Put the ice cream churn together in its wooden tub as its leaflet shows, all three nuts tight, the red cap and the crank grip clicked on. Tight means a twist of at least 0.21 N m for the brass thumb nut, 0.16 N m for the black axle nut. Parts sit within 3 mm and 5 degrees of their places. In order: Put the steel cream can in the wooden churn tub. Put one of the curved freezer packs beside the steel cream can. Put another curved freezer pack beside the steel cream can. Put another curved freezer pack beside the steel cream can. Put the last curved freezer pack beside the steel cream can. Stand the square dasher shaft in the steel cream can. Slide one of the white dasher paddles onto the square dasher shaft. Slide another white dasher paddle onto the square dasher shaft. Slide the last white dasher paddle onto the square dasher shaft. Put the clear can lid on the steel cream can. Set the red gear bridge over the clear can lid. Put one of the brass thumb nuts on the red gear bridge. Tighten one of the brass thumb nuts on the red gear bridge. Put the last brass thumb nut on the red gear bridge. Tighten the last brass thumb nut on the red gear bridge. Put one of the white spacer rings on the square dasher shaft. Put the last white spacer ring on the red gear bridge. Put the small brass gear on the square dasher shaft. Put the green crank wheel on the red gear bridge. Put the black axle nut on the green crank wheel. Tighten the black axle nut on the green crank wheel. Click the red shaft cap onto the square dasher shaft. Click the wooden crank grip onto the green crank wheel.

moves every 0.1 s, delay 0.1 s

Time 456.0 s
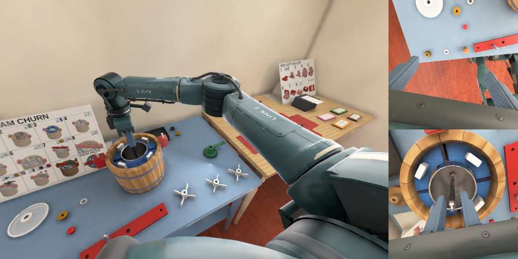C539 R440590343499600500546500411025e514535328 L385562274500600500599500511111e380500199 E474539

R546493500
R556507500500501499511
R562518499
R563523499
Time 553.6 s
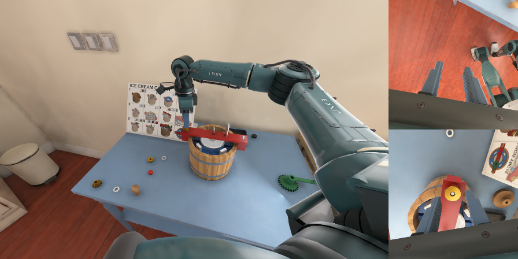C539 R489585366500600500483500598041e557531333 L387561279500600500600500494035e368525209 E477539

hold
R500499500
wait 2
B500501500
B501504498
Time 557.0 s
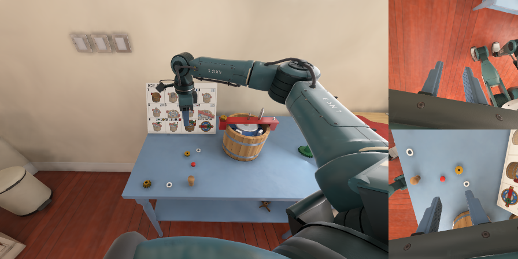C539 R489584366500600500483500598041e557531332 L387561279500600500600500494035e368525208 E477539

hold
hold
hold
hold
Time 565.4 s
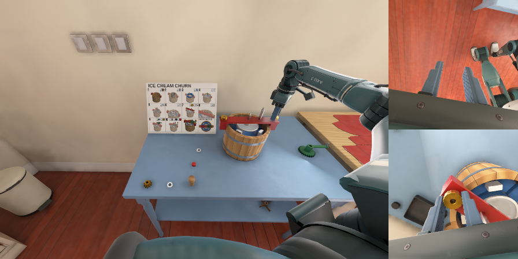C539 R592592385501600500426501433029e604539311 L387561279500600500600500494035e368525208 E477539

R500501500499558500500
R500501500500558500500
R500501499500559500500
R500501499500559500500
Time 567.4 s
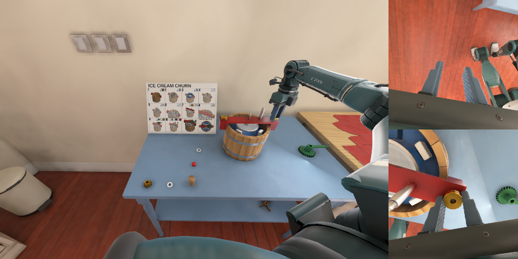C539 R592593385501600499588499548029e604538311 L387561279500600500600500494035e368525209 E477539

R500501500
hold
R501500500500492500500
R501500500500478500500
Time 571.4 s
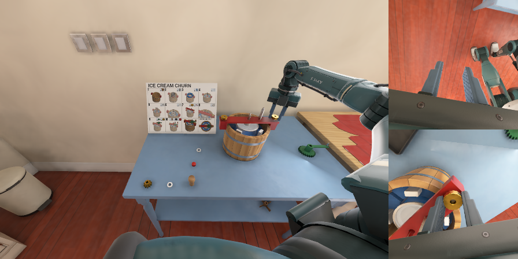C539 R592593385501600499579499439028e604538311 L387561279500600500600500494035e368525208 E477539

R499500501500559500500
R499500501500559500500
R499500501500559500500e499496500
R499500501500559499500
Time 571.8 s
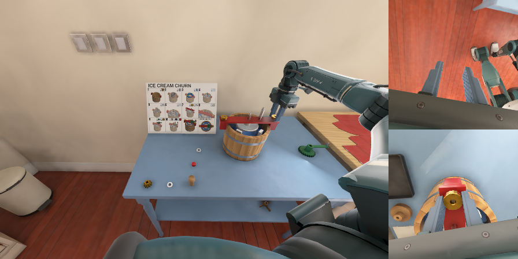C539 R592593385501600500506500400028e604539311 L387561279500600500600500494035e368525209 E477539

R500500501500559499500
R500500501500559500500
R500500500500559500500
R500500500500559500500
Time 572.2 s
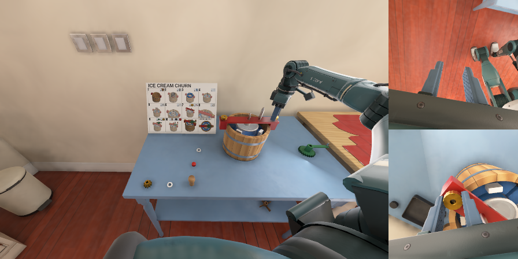C539 R592593385501600500428501431029e604538311 L387561279500600500600500494035e368525209 E477539

R500500500500559500500
R500500500500559500500
R500500500500559500500
R500500500500559500500
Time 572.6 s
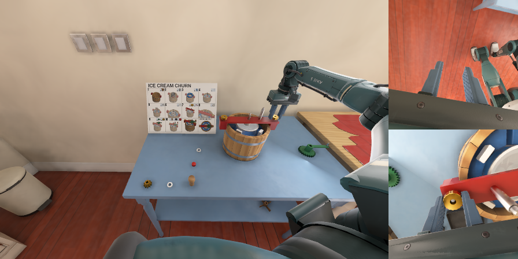C539 R592593386501600500401501511028e604538311 L387561279500600500600500494035e368525208 E477539

R500500500500559500500e499497501
R500500500499559500500
R500500499499559500500
R500500499500559499500
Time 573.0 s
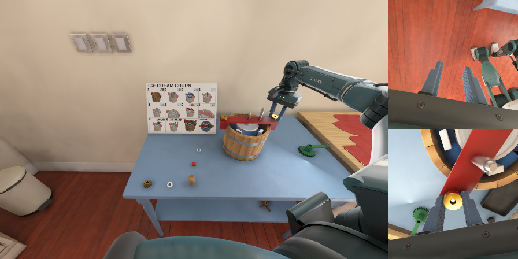C539 R593593385501600500444501583029e604538311 L387561279500600500600500494035e368525209 E477539

R500500499500559499500
R499500499499559500500
R499500499499559500500
R499500499500559500500e500498500
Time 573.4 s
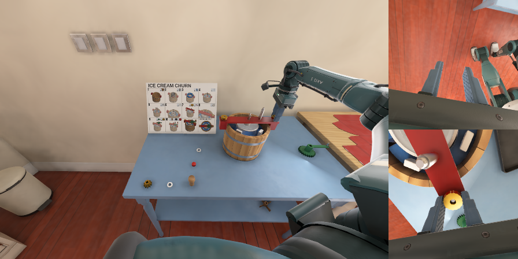C539 R593593385502600500527500596029e604538311 L387561279500600500600500494035e368525208 E477539

R499500499500554500500
R499500500499544500500
R499500500499530500500
R499500500500514500500
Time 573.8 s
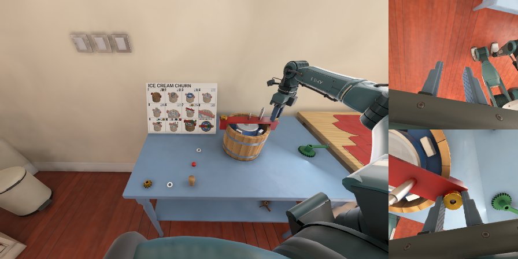C539 R592593385502600499584499555029e604538311 L387561279500600500600500494035e368525209 E477539

hold
hold
R499500500500500500514
R499500500500500500508
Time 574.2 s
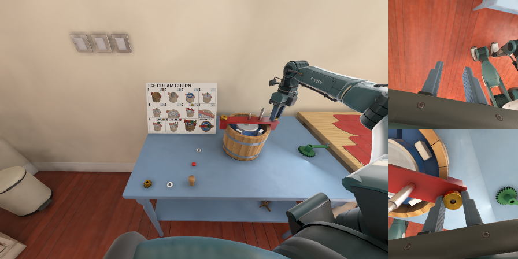C539 R592593385502600499587499549028e604538311 L387561279500600500600500494035e368525208 E477539

hold
hold
R501501500500497500500
R501500500500486500500
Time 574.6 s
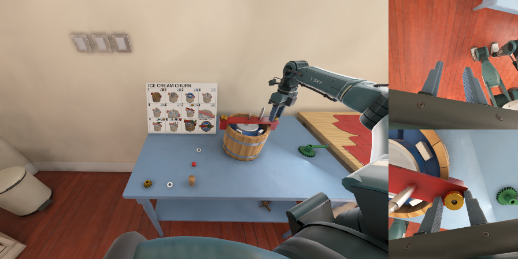C539 R592593385502600499587499549036e604538311 L387561279500600500600500494035e368525208 E477539

R501500500500471500500
R501500500500456500500
R501500500500447501500
R500500501500443501500
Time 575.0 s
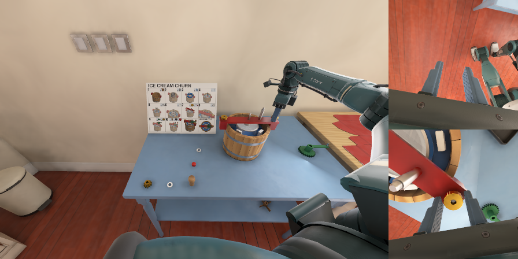C539 R592593385502600499553500585037e604538311 L387561279500600500600500494035e368525208 E477539

R500500501500441500500e499497500
R500500501500441500500
R500500501500441500500
R500501501500441500500
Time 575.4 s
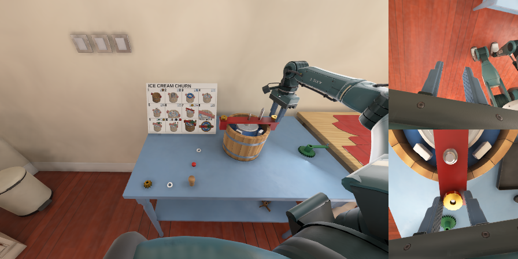C539 R593593385501600499471501596037e604538311 L387561279500600500600500494035e368525208 E477539

R500500501500441500500
R500500500500441500500
R499500500500441501500
R499500500500442501500
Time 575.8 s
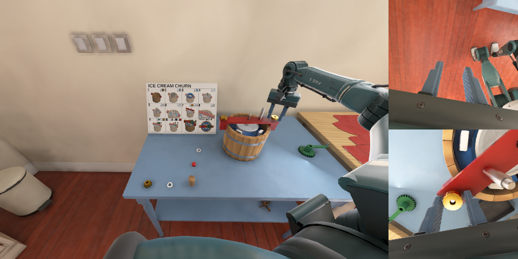C539 R592594385502600500408502539037e604539311 L387561279500600500600500494035e368525208 E477539

R499500500500442500500e500498499
R500500500501441500500
R500500500500441501500
R499500500500441500500
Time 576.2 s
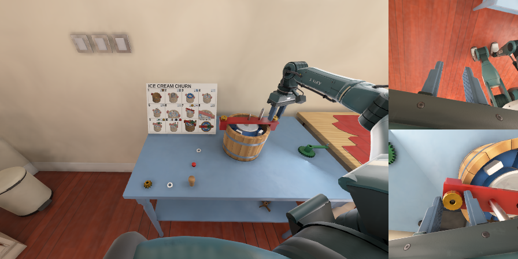C539 R592594385501600500410501456037e604539311 L387561279500600500600500494035e368525208 E477539

R499500500500441500500
R500500499500441500500
R500500499500441501500
R500500499500441501500e500497500 Le500501500
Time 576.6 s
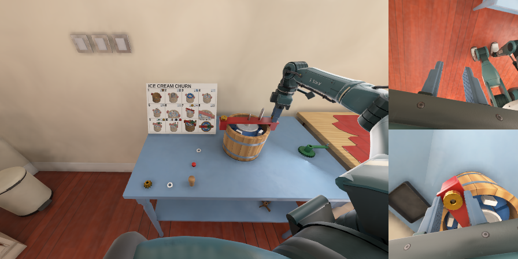C539 R592594385501600500476500403037e604539311 L387561279500600500600500494035e368525208 E477539

R500500499500442500500
R500499500500442500500
R500500499500441500500
R500500499500441500500
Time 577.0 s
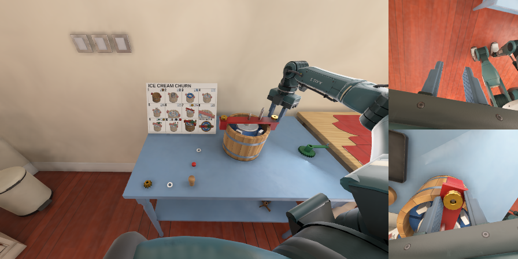C539 R592593385501600499558499418037e604539311 L387561279500600500600500494035e368525208 E477539

R500500500500443500500
R501500500500451500500
R501500500500461500482
R501500500500478500500
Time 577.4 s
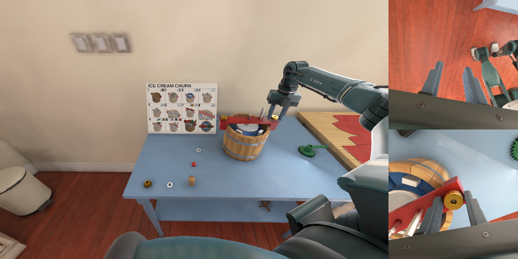C539 R592593385501600500598499482036e604539311 L387561279500600500600500494035e368525208 E477539

R500500500
hold
R499500500500502500500
R499500500500514500500
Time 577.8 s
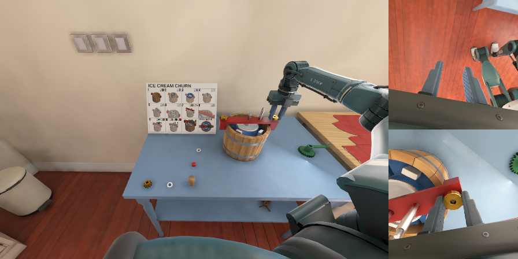C539 R592593385501600500600499494029e604539311 L387561279500600500600500494035e368525208 E477539

R499500500500529500500
R499500500500544500500e499497500
R499501500500554500500
R499501501500558500500
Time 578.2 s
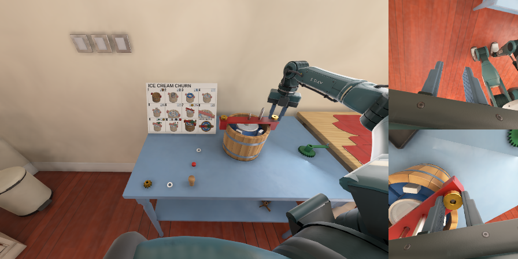C539 R592593385501600500585499448029e604539311 L387561279500600500600500494035e368525208 E477539

R499501501500559500500
R499501501500559500500
R499501501500559500500
R499501501500559500500
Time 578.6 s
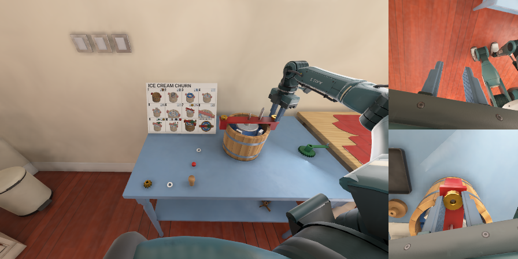C539 R592593385501600500516500401029e604539311 L387561279500600500600500494035e368525209 E477539

R500501501500558500500e499497500
R500501501500558500500
R500501501500559500500
R500501501500559500500
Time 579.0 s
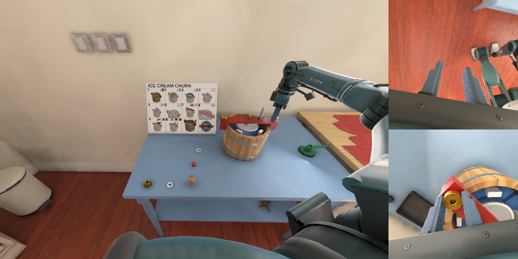C539 R592593386501600500435501424029e604538311 L387561279500600500600500494035e368525209 E477539

R500501501500559500500
R500501500500559500500
R500501500500559500500
R500501500500559500500
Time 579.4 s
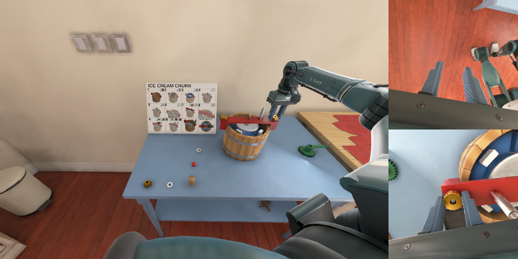C539 R592593386501600500400501500029e604539311 L387561279500600500600500494035e368525209 E477539

R500501500500559500500e499497500
R500501500500559500500
R500501500500559500500
R500501500500559500500
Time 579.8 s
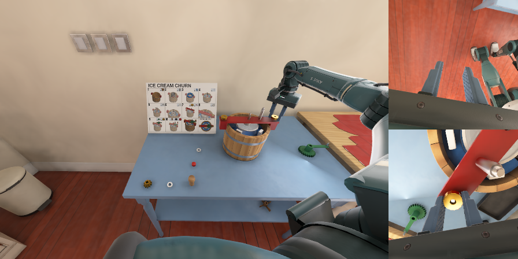C539 R593593386502600500435501576029e604538311 L387561279500600500600500494035e368525209 E477539

R500501499500559500500
R500501499500559500500
R499501499499559500500
R499501499499559500500
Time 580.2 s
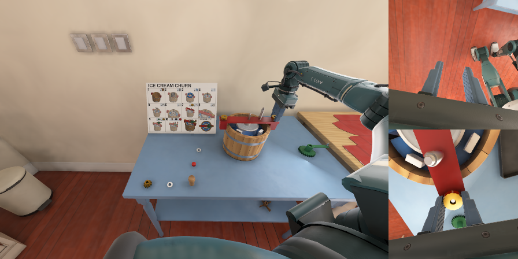C539 R593593385502600500516500599029e604538311 L387561279500600500600500494035e368525209 E477539

R499501500500557500500e499497501
R499501500500549500500
R499501500500538500500
R499501500500522500500
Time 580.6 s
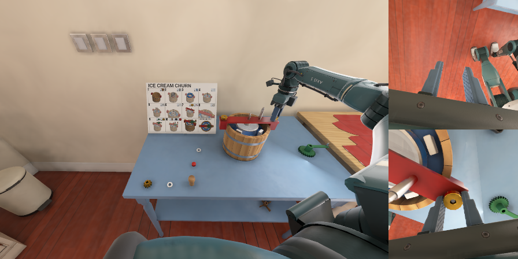C539 R592593385501600499580499559029e604538311 L387561279500600500600500494035e368525209 E477539

hold
hold
hold
R500500500500500500500
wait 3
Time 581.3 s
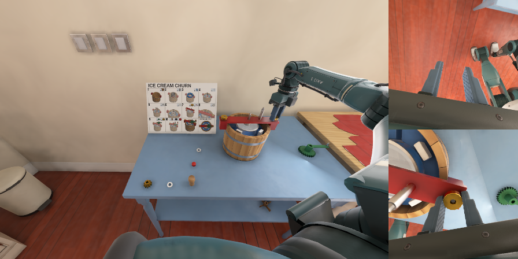C539 R592593385501600499588499548029e604538311 L387561279500600500600500494035e368525208 E477539

R500500500500500500514
R500500500500500500508
hold
hold
R500500500500494500500
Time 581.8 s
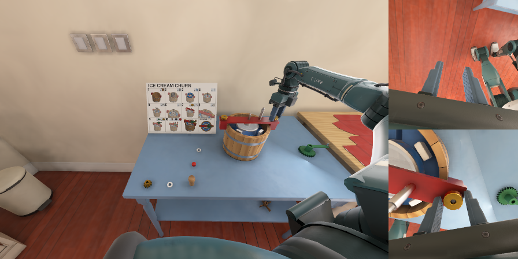C539 R592593385501600499588499548037e604538311 L387561279500600500600500494035e368525208 E477539

R500500500500481500500
R500501500500466500500
R500501501500453500500
R501500501500445500500
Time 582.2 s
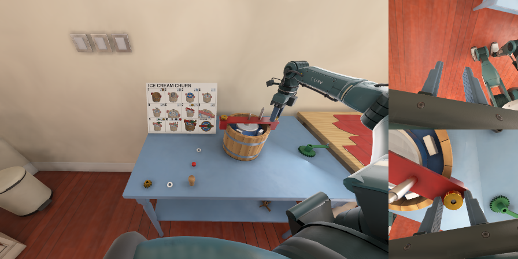C539 R592593385501600499572499570037e604538311 L387561279500600500600500494035e368525208 E477539

R501499501500442500500
R500500501500441500500
R500501501500441500500
R500500501500441500500e499497500
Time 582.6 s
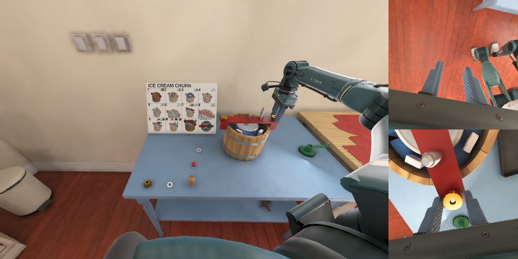C539 R593593385502600500497500600037e604539311 L387561279500600500600500494035e368525209 E477539

R500499500500441500500
R499499500500441500500
R500501500500441500500
R500501501500441501500
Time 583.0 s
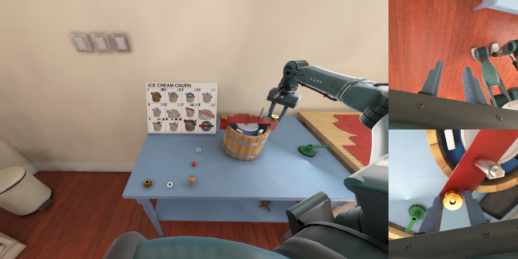C539 R592593385502600500422502562037e604538311 L387561279500600500600500494035e368525209 E477539

R499500501500441501500
R499500500500441500500
R499500499500441500500
R500500500500442500500e500497498
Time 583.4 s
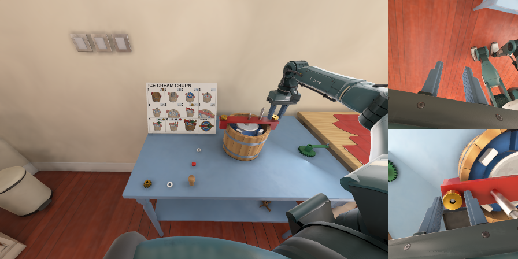C539 R592593386501600500402501480037e604539311 L387561279500600500600500494035e368525209 E477539

R500500500500442500500
R499500500500441500500
R499500499500441500500
R500500499500441501500
